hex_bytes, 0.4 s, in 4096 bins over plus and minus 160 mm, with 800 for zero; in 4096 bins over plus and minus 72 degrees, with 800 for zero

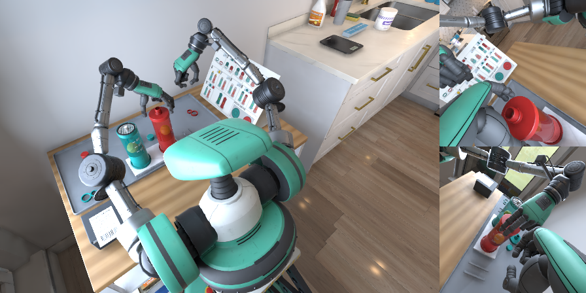R -134 510 765, 1 100 0, -84 1 -54, 5, tips 17 32 106, 18 62 108, 7 43 74, -10 41 66, -22 39 59. L -252 563 674, 0 100 1, -97 0 -26, 88, tips 16 5 124, 24 -98 125, 6 -98 125, -10 -43 58, -22 -41 53. Base. Camera 786, -1 75 66, 100 2 0

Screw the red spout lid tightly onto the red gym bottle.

800800800800800800F078008008008008008008008008008008008008008008008137FF7FD7F980639F0FE80080080080080080080080080080181A842805813832800800800
